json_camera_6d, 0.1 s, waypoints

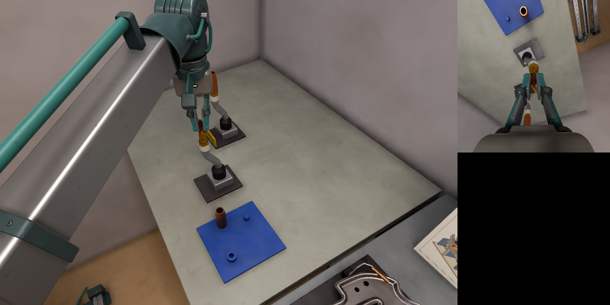R -63 -66 637, 6 71 71, -100 9 -1, 10. Base. Camera 623, -7 -70 -71
{"arm": {"position": [-0.063, -0.066, 0.637], "rotation": [0.071, 0.702, -0.708, -0.996, 0.094, -0.007], "gripper": 0.010}, "base": [0.000, 0.000, 0.000]}

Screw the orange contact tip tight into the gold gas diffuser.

{"arm": {"position": [-0.062, -0.065, 0.637], "rotation": [-0.672, 0.553, -0.492, -0.738, -0.444, 0.508], "gripper": 0.000}, "base": [0.000, 0.000, 0.000]}
